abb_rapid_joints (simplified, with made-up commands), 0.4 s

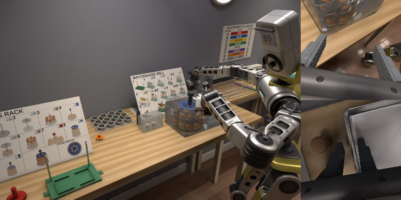R joints 71 70 -81 51 -99 61 29, 475 -658 919, 24 -24 -94, -70 -71 0, 24. L joints 90 61 -79 125 -62 53 -29, 358 64 1122, 3 -76 -64, -100 -3 0, 80. Torso joints 453. Base. Camera 400 1079 1617, 20 -89 -41, -97 -22 0
T_ROB_R: MoveAbsJ [70.6,70.0,-80.5,51.1,-99.3,61.2,28.6], v10, fine, tool0;
T_ROB_R: g_MoveTo 23.5;
T_ROB_L: MoveAbsJ [89.9,60.7,-79.2,125.0,-61.8,53.3,-29.2], v10, fine, tool0;
T_ROB_L: g_MoveTo 80.0;
Set_torso [453.3];
Set_base [0.0,0.0,0.0];

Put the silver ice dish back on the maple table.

T_ROB_R: MoveAbsJ [76.0,73.2,-78.9,55.8,-101.9,68.2,29.7], v150, fine, tool0;
